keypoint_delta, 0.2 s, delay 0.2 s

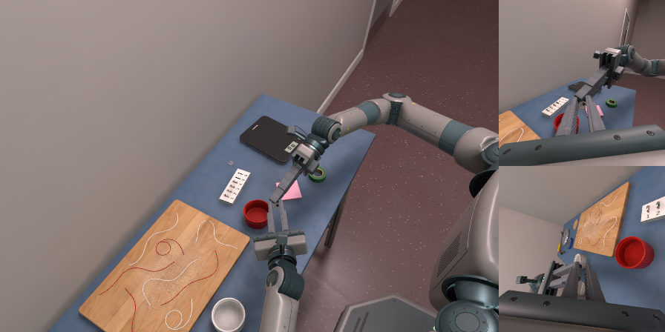R 59 880 627, -61 39 -69, 14 91 39, 13. L 60 875 599, -2 21 98, 98 -18 6, 19. Base. Camera 1049, -1 76 65, 100 2 0

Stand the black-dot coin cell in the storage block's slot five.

R500501499503512505499489495 L500500500497501500505500501 B500500500
